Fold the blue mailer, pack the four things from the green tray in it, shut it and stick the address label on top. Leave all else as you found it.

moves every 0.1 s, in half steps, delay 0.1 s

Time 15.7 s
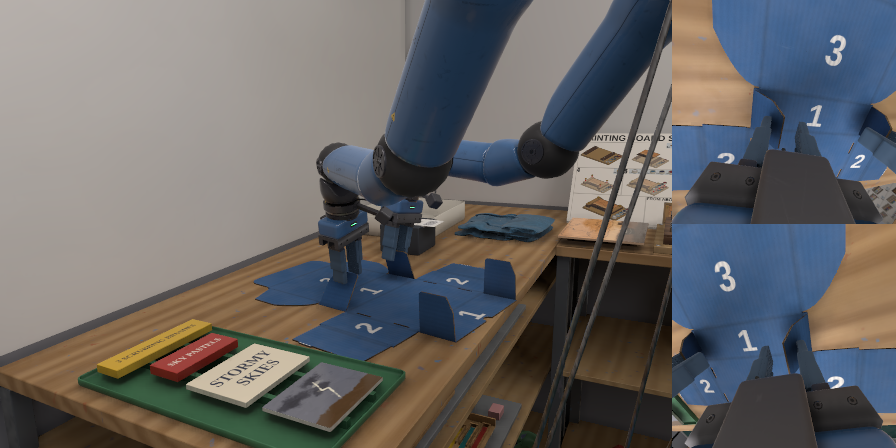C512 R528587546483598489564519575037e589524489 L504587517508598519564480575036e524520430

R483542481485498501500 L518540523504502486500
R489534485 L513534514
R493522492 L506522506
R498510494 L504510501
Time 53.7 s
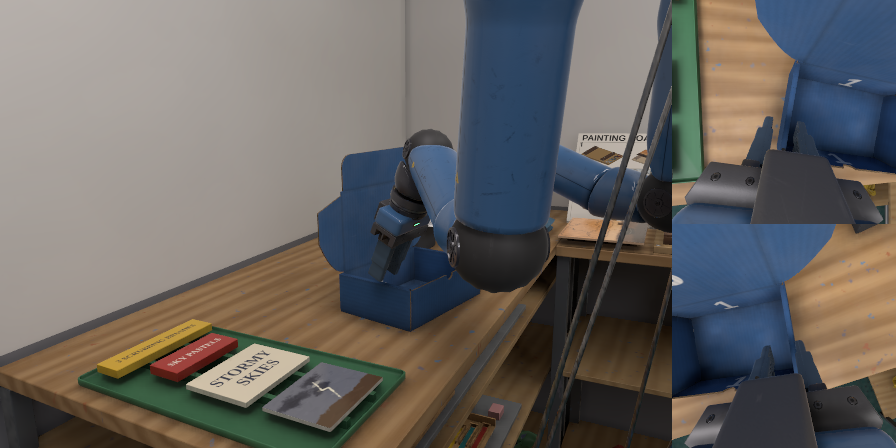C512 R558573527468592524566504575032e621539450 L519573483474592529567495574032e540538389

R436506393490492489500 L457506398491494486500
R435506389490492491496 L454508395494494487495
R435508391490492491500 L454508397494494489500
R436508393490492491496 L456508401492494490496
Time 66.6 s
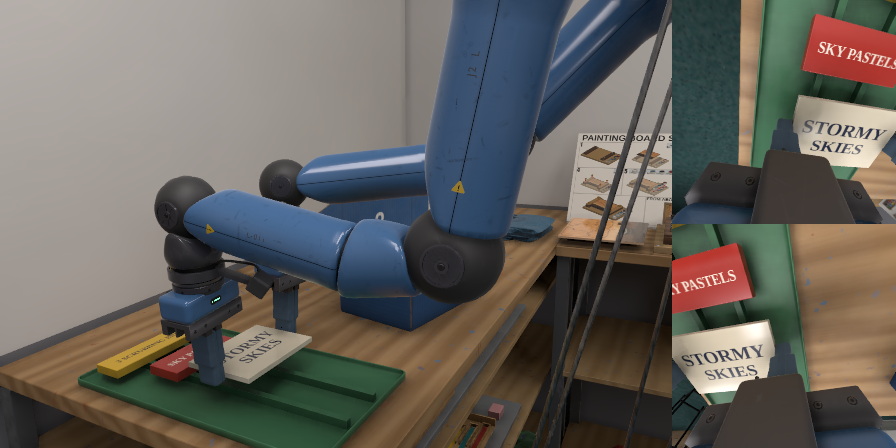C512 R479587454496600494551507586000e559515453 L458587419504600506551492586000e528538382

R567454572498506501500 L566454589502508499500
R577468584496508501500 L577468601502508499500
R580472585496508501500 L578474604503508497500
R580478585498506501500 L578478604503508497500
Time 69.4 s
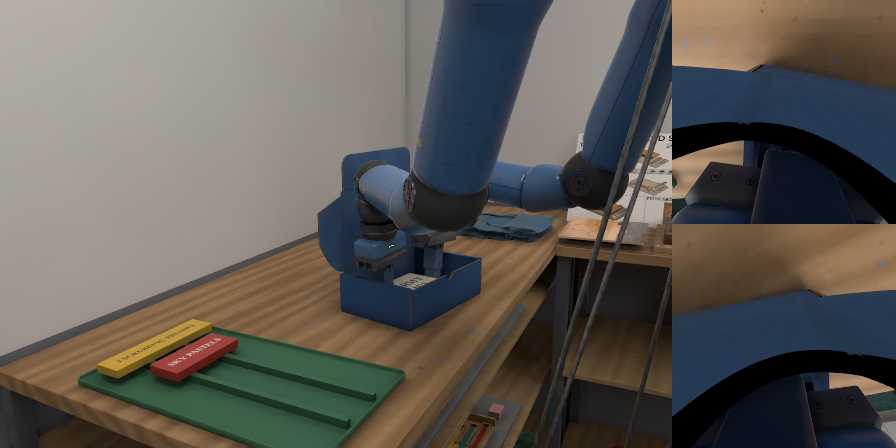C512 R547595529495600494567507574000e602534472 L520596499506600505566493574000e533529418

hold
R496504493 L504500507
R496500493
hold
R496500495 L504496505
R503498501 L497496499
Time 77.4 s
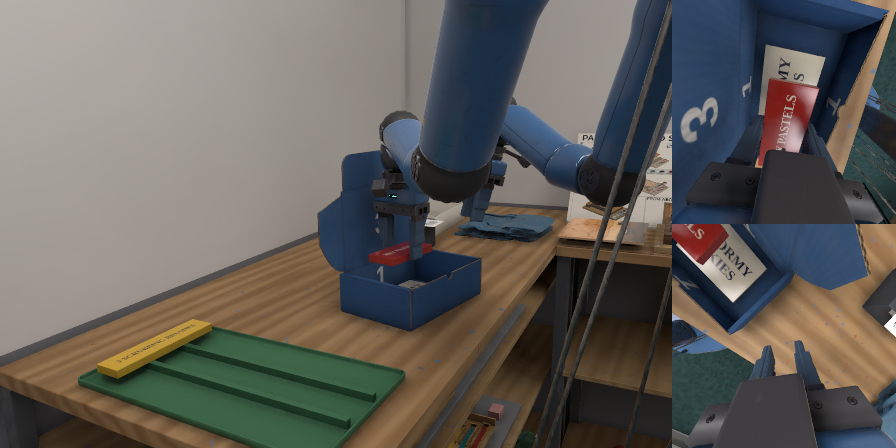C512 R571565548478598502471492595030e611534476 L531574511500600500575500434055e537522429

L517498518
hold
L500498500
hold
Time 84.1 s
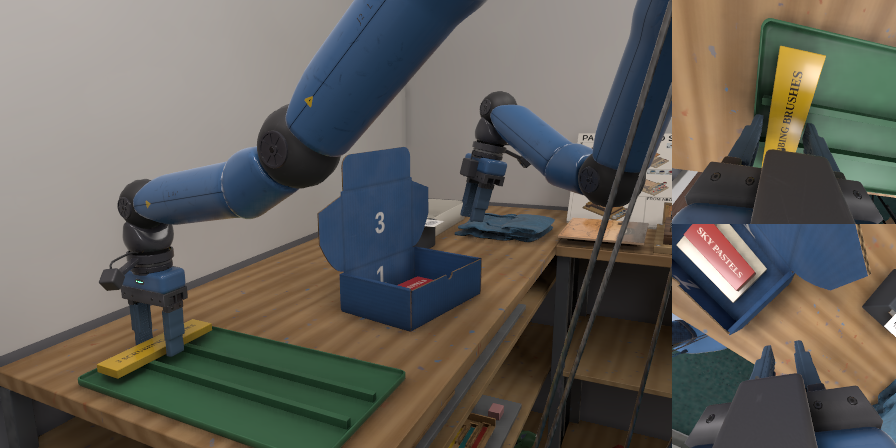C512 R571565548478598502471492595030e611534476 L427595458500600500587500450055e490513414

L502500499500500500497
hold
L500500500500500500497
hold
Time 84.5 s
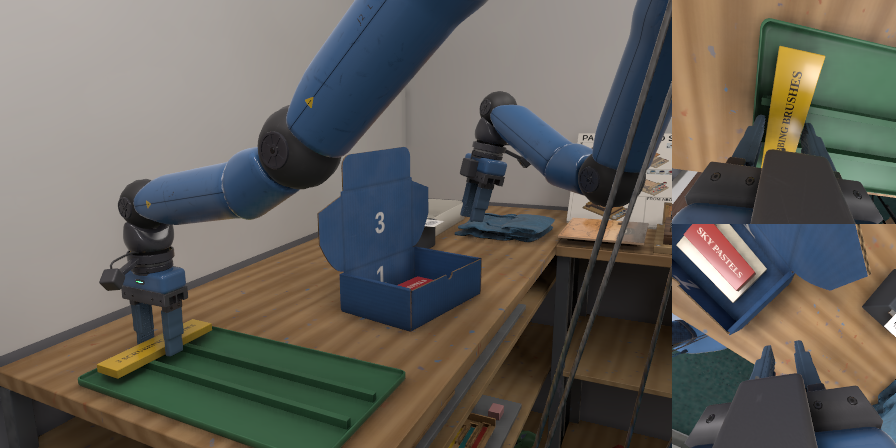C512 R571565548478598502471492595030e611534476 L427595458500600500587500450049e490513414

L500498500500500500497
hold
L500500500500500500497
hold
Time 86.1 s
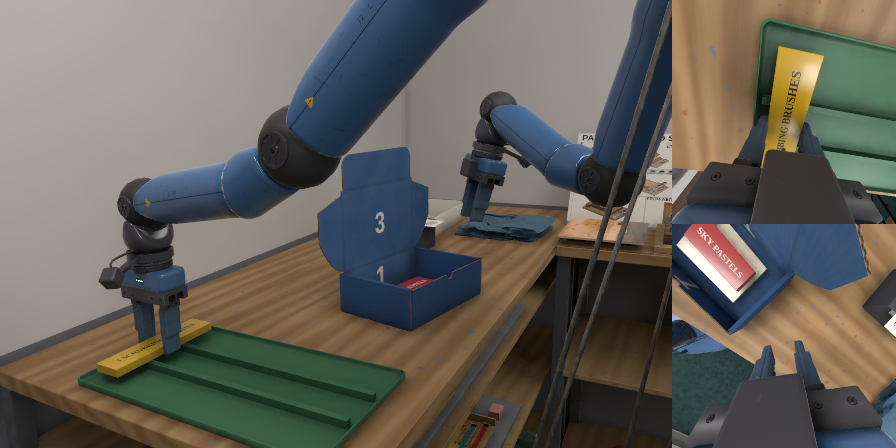C512 R571565548478598502471492595030e611534476 L427593458500600500587500450044e490514413

L547432497500504500500
L582444491500504500500
L608464489500506500500
L620476487499508498500
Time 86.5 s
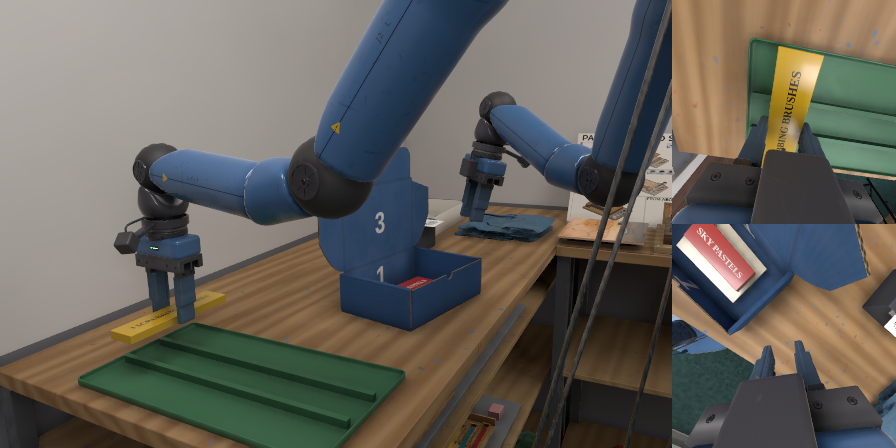C512 R571565548478598502471492595030e610534476 L437581457499600500585501448044e501523408

L623478488499506498500
L621482497499506498500
L621484507499508498500
L617486528499508498500
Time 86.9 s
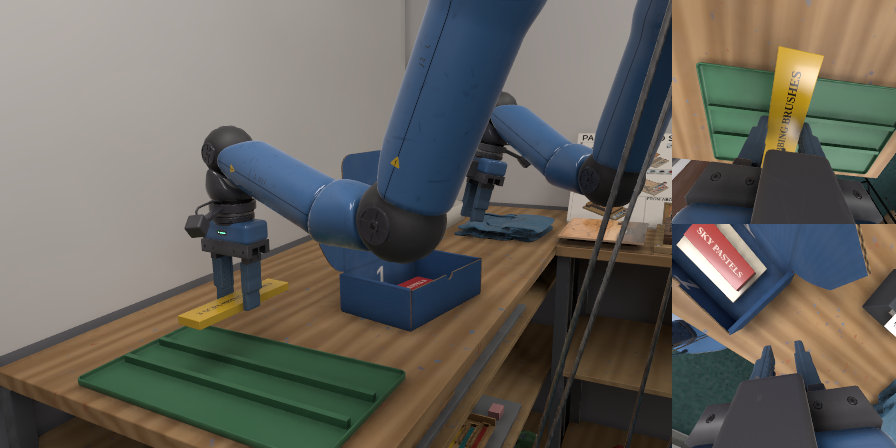C512 R571565548478598502471492595030e611534476 L464576455499600500583501444044e519533399

L613490546499506498500
L604494564499506498500
L595498580
L587502589502504499500
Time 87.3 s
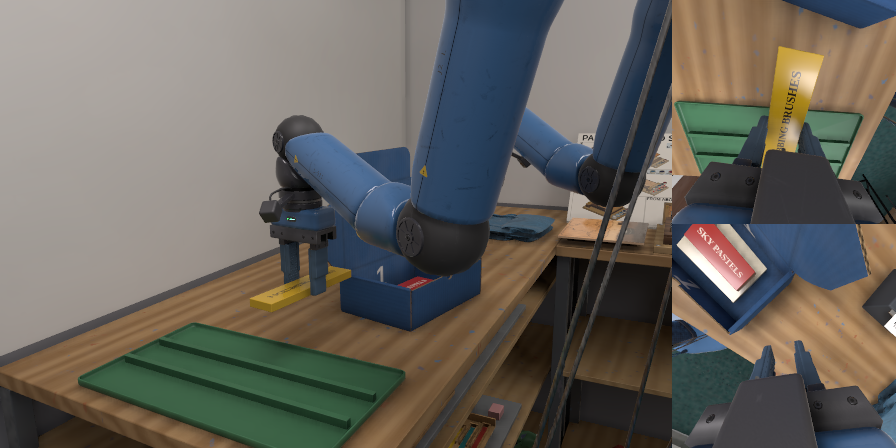C512 R571565548478598502471492595030e611534476 L491573466500600500579500439044e529535400

L583502594502506499500
L582502597
L582502597499504498500
L581502595500506500500
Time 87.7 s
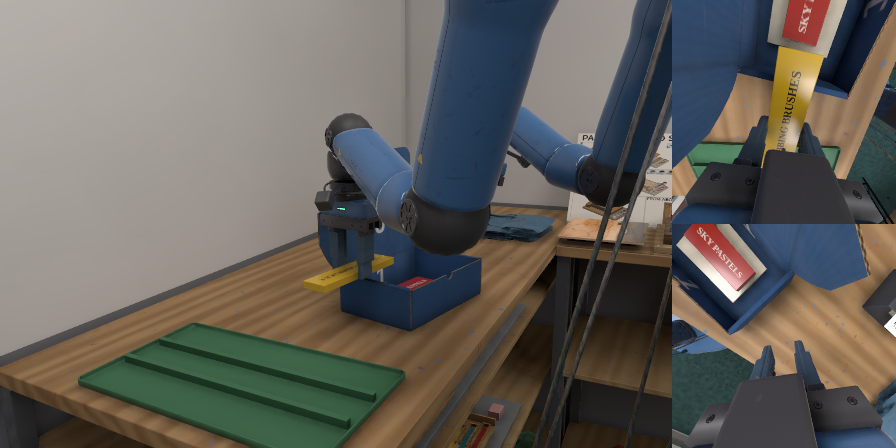C512 R571565548478598502471492595030e610534476 L507574483499600500578500437044e531532409

L581500595502504499500
L578500594502504499500
L574500587502504499500
L559500567
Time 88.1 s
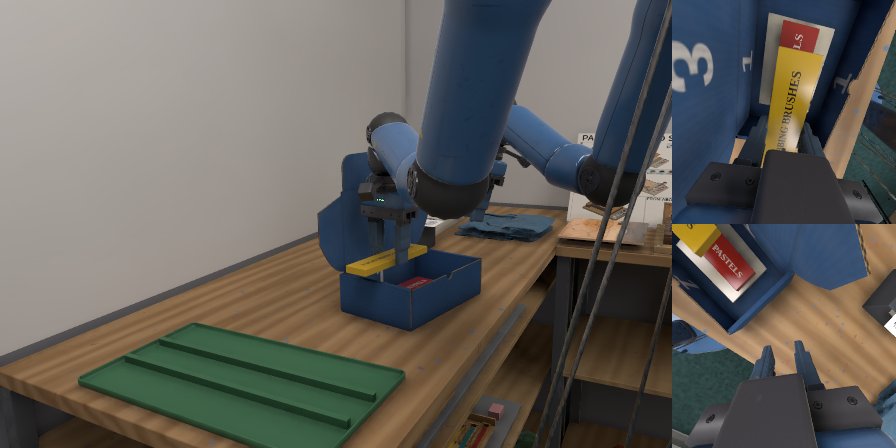C512 R571565548478598502471492595030e610534476 L525574504499600499575500434044e535525425

L538500544502502499500
L518500521
hold
L500498500
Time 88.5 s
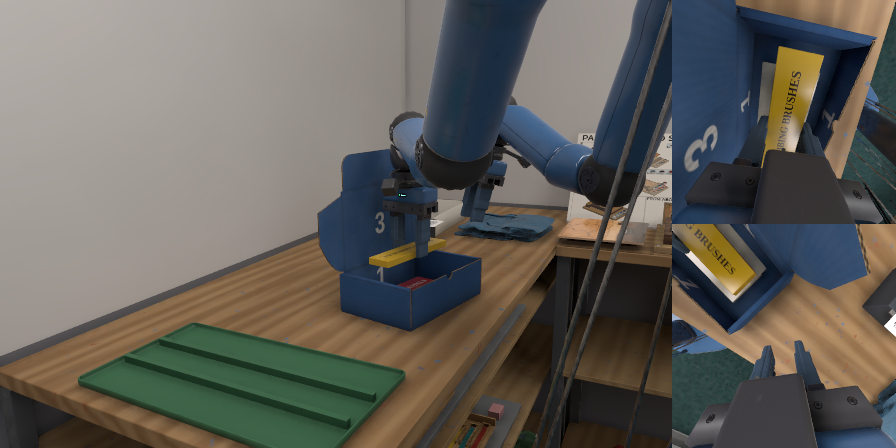C512 R571565548478598502471492595030e611534476 L534575514500600500574500433044e538518434

hold
L500502500
L500516500
L500536500
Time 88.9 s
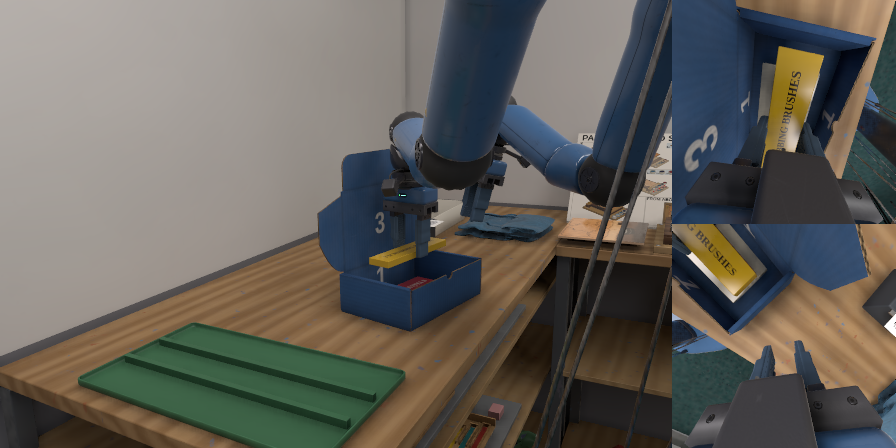C512 R571565548478598502471492595030e611534476 L534575514500600500574500433044e538518434

L500554500
L500564500
L500552500
L500534500
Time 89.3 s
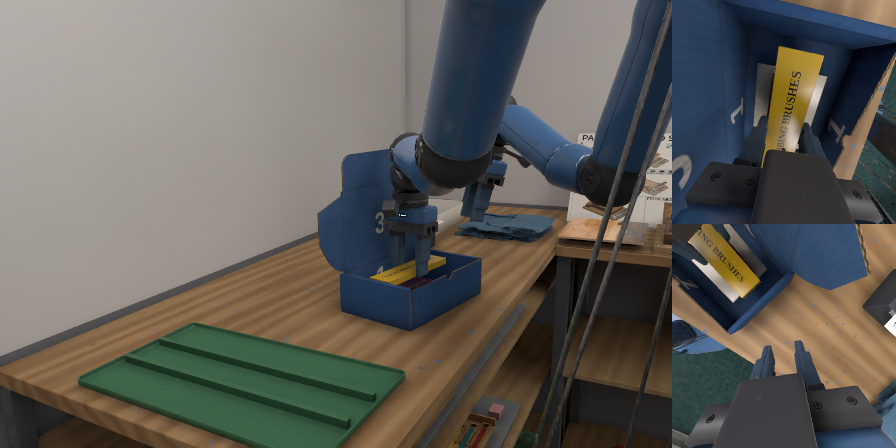C512 R571565548478598502471492595030e611534476 L534588514500600500574500433044e538517435

L500516500
hold
hold
L501500497500500500513
hold
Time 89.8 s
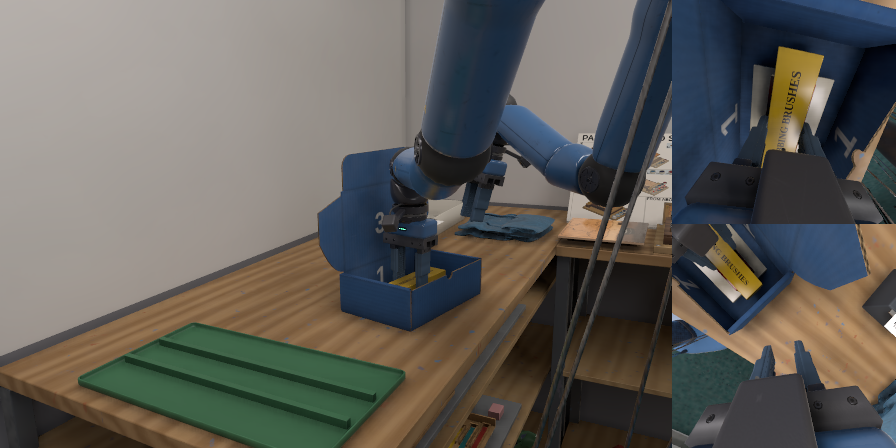C512 R571565548478598502471492595030e611534476 L534591514500600500574500433044e538517436

hold
L500498500
hold
hold
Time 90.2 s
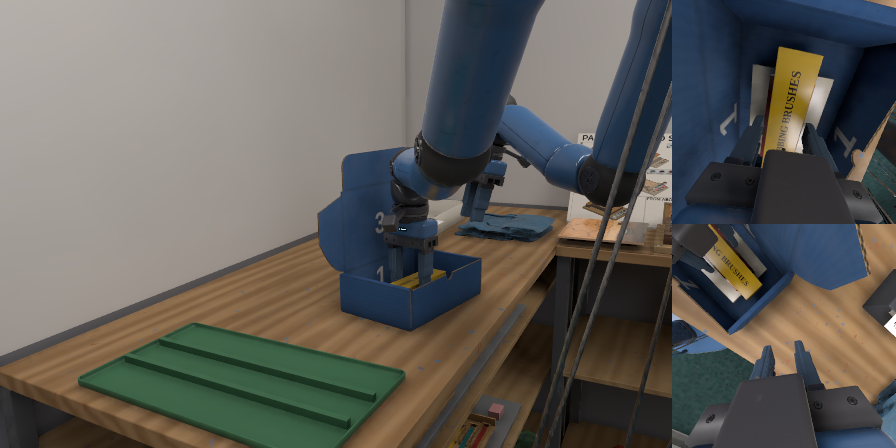C512 R571565548478598502471492595030e611534476 L534591514500600500574500433057e538517435

hold
hold
L500480500
L500456500
L500424500
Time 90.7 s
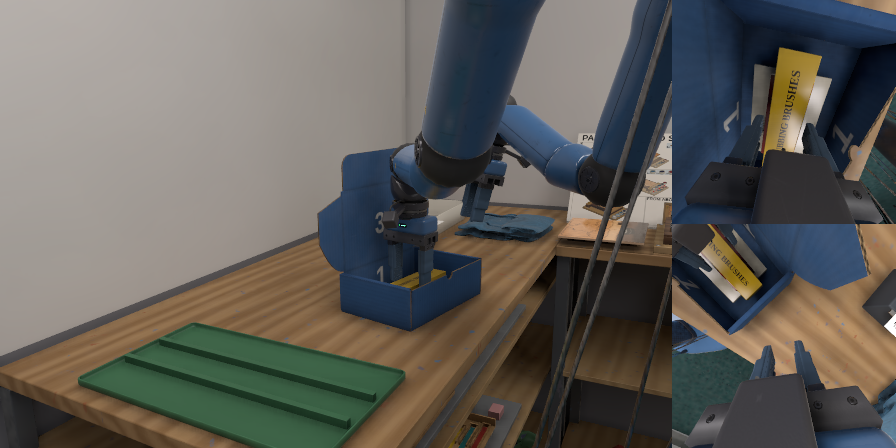C512 R571565548478598502471492595030e611534476 L534588514500600500574500433057e538518435

L500404500
L500416500
L500444500
L500472500
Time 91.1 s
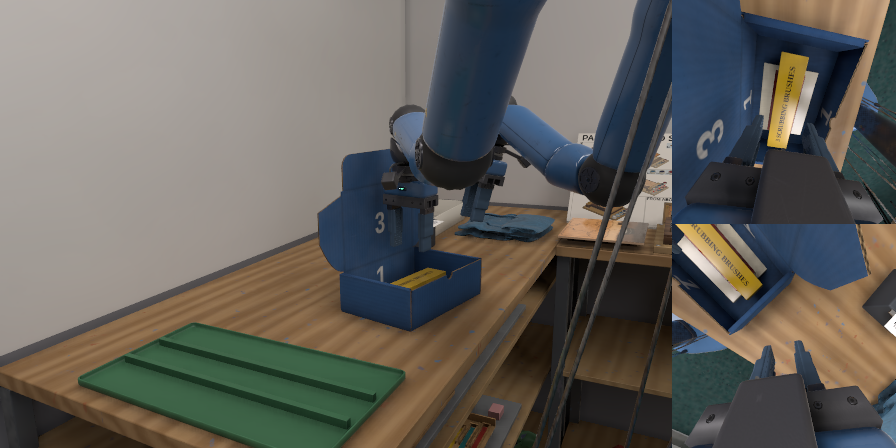C512 R571565548478598502471492595030e611534476 L534570514500600501574501433057e538518434

hold
hold
hold
B498496501
B495490503
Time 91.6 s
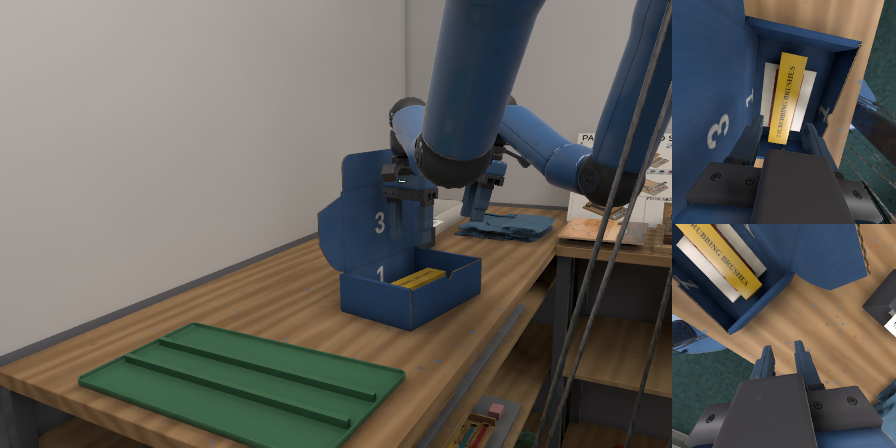C512 R571565548478598502471492595030e611534476 L534568514500600500574500433057e539518435

B491483505
B488476506
B486470508
B484465509
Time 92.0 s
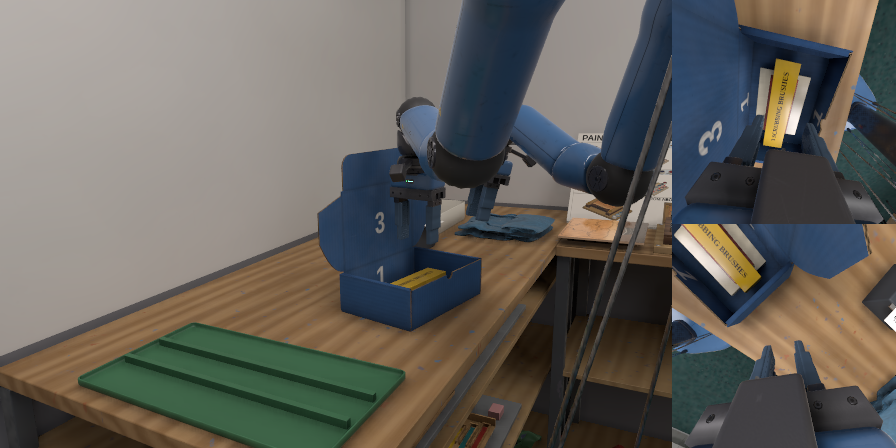C512 R575565549479598502470492595030e617534479 L539568515500600500575500434057e545518436

B482462510
B481461511
B481461511
B481461510
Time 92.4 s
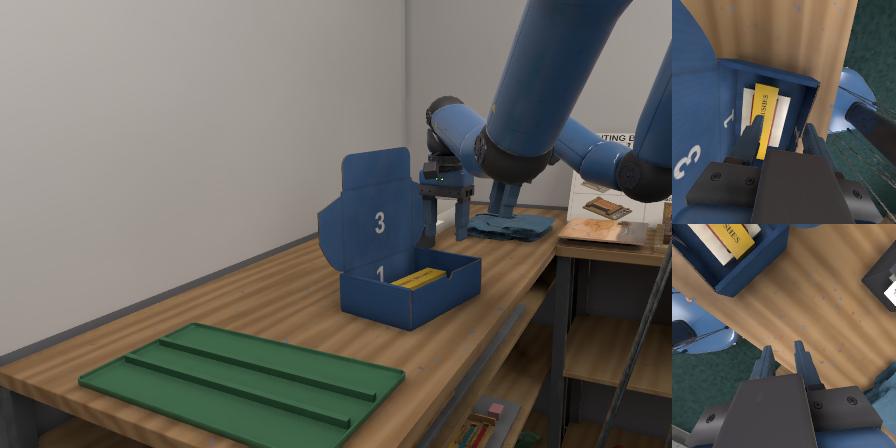C512 R589565555478598501467492594030e632534485 L554568520500600500577500436057e562518440

B482463510
B484467509
B486471508
B488476507
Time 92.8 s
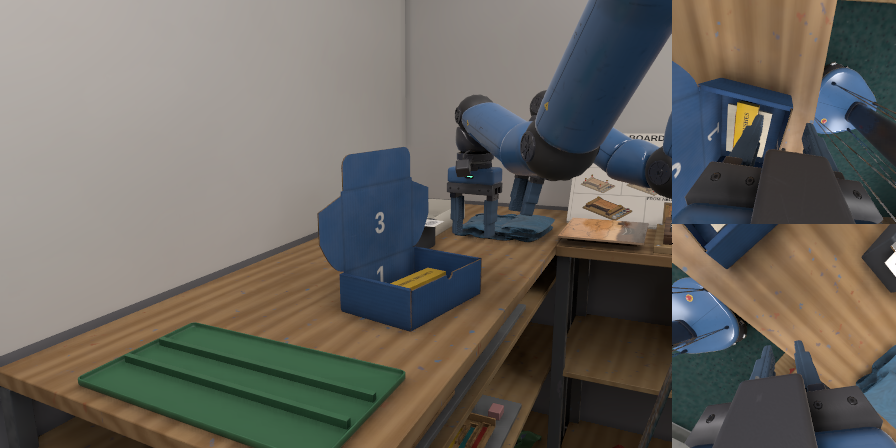C512 R604565560478598500464492593030e649534493 L569568524500600500579501439057e581518445

B491482505
B495490503
hold
hold
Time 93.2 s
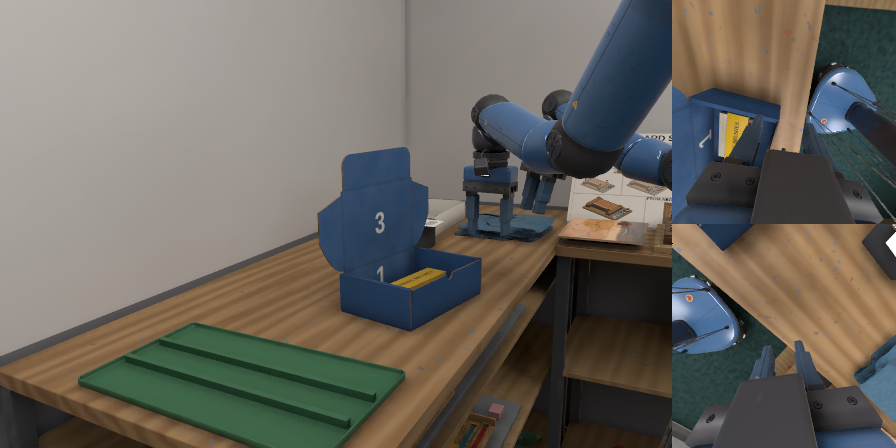C512 R609565563478598500462492592030e654534495 L575568526499600500580501440057e586518447

hold
hold
hold
hold
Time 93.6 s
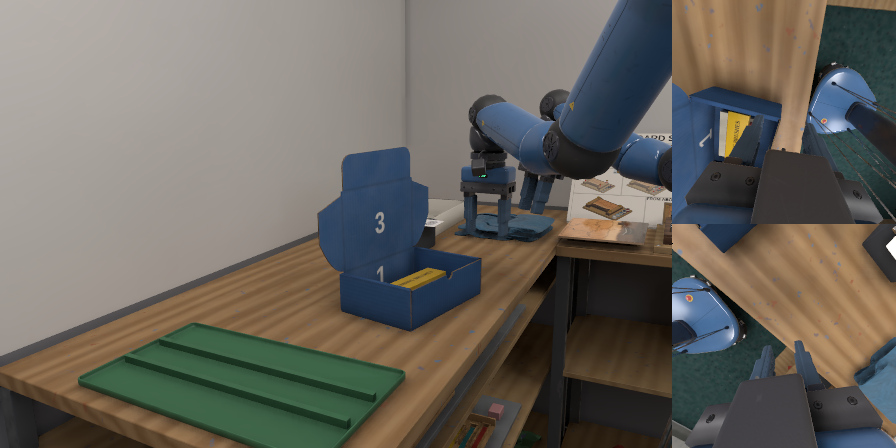C512 R607565562478598500462492592030e654534495 L573568525500600500580500440057e586518447

R488492496500496500500 L489492493
R468480488500492500500 L468486481501502497496
R439466476503486501500 L442476465503502497500
R415454468506480504500 L420466451504502494492
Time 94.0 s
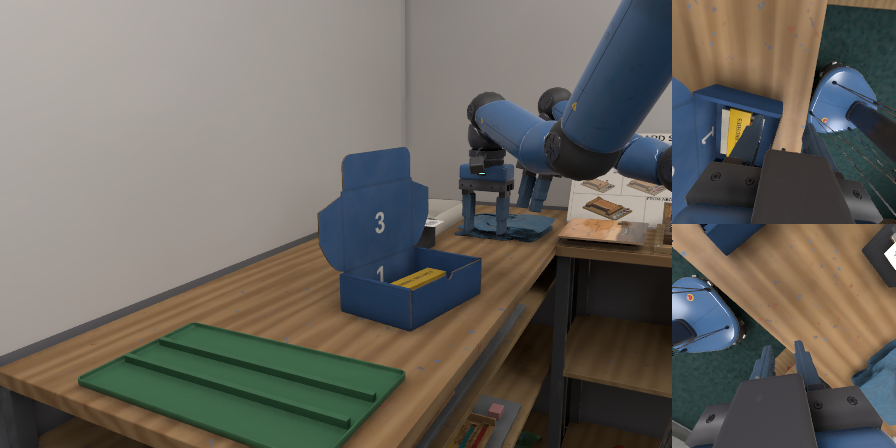C512 R605563562478598499460492591030e653534496 L571566524500600501580500440057e584519445

R406446465509478508500 L411462444504504494500
R403444463512478511503 L409460442507504496489
R403442463510478511500 L407458445515502499500
R404442465508478510500 L407458445522502503496
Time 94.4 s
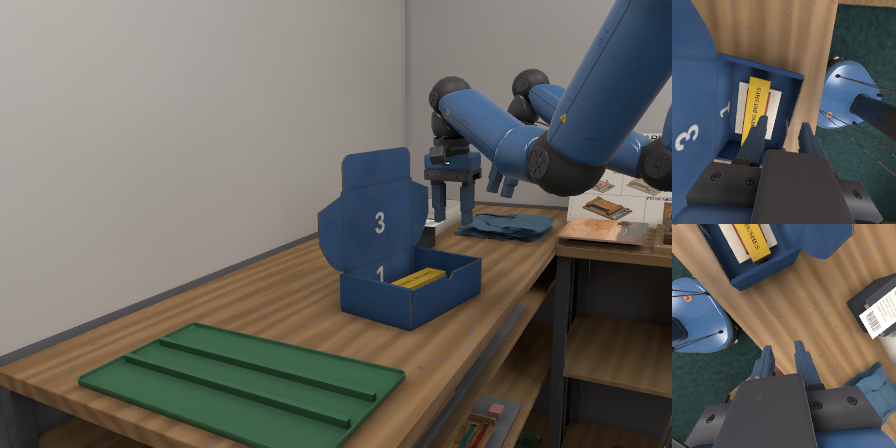C512 R584552554473596502446483583030e645532497 L552558513504600505578500438046e576523438

R400448473504478507500 L407458445523502505500
R397454484501478504500 L407458443521502506496
R405470511494482494500 L410462446517500507500
R415488537487488481500 L413462449515500507497
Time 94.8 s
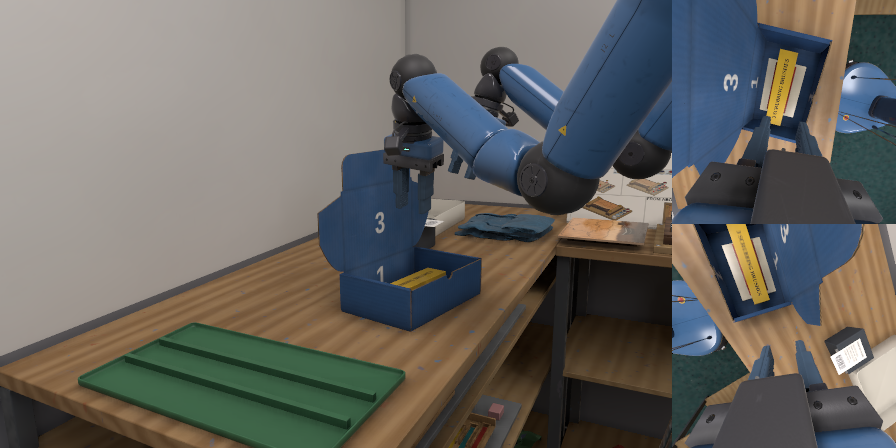C512 R560540549469595500433478571033e627522505 L528548499501597524577514438038e568527425

R436498543484492478500 L409464457513500506500
R461500534485494480500 L402466466508500506500
R484500520491496486500 L403474495497502499500
L412486526485506488500
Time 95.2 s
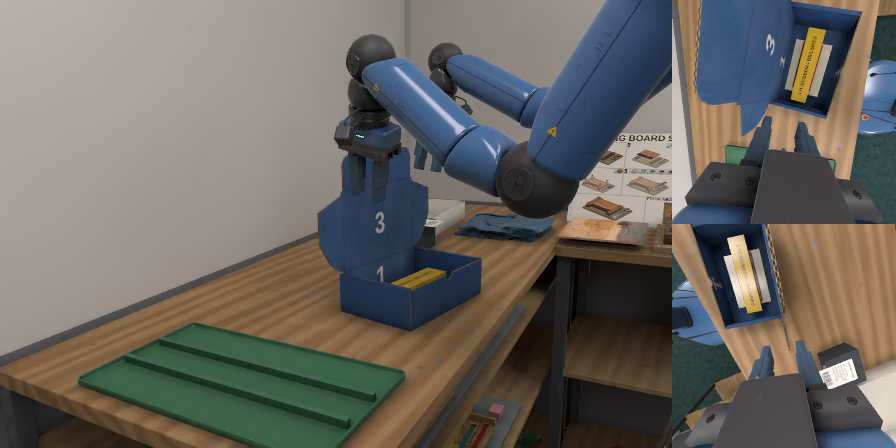C512 R547539556483598488427496568033e615508514 L510541491497595532576523439035e561525423

R501500502 L432496536480506484500
L456500532480504484500
L480500522486502490500
hold
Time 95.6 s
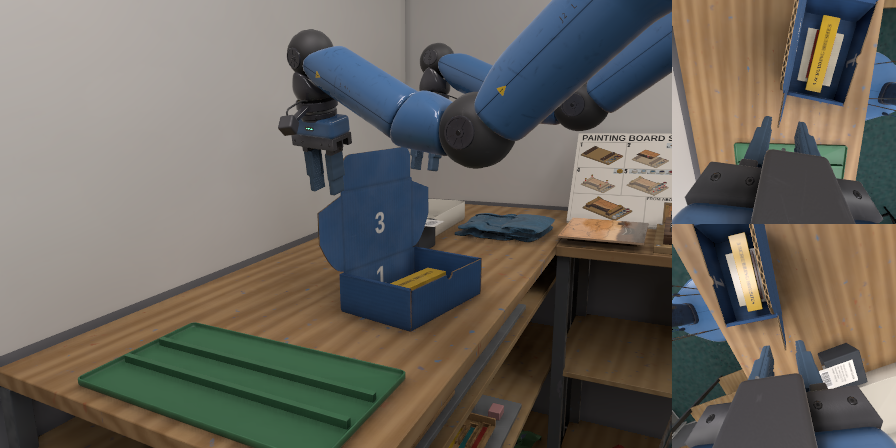C512 R547539557486598487426498567033e613506515 L494539497509598519575506434035e545509435

R503498497
hold
hold
L500500500
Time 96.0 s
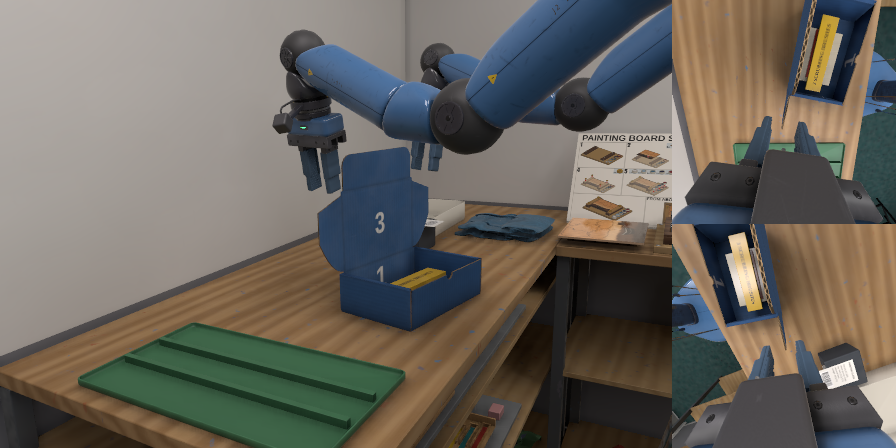C512 R547539557486598487426498567033e613506515 L494539498511598517575503434035e543507436

hold
L498502501
hold
hold
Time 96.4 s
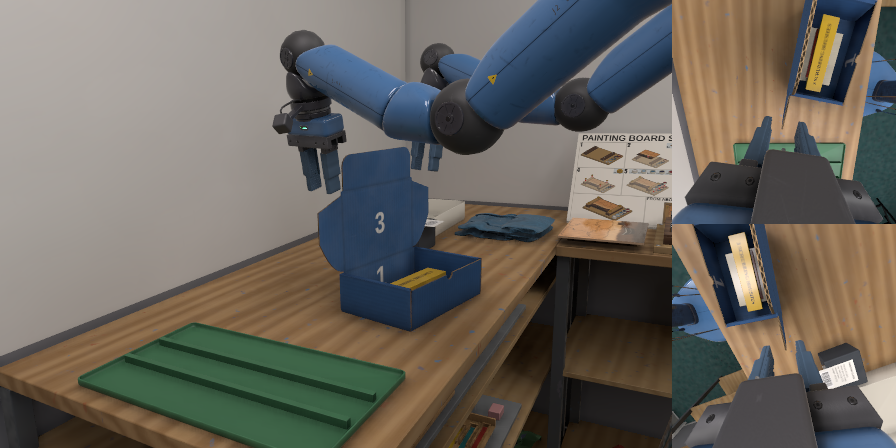C512 R547539557486598487426498567033e613506515 L494540498511598517575503434035e543507436

R497510497497498497500 L500508500496502495500
R494524494496496495500 L501520502491502492497
R491538492496496495500 L504536505494502496500
R493548492497498497497 L506546506497502499500
